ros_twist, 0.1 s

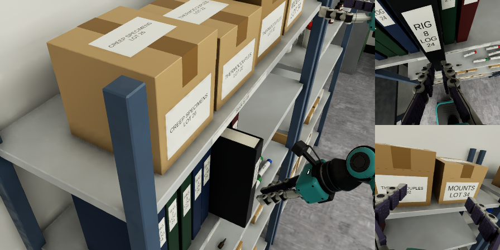R 455 -397 469, 96 -27 -7, -28 -96 -9, 116. L 443 -30 133, 69 1 -72, 1 -100 -1, 15. Camera 315 560 807, 40 -67 -62, -86 -50 -1

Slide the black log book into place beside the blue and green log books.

right_twist: {linear: {x: 0.000, y: 0.000, z: 0.000}, angular: {x: 0.00, y: 0.00, z: 0.00}}
right_gripper: {position: 0.116}
left_twist: {linear: {x: 0.110, y: 0.000, z: -0.010}, angular: {x: 0.00, y: 0.00, z: 0.00}}
left_gripper: {position: 0.015}
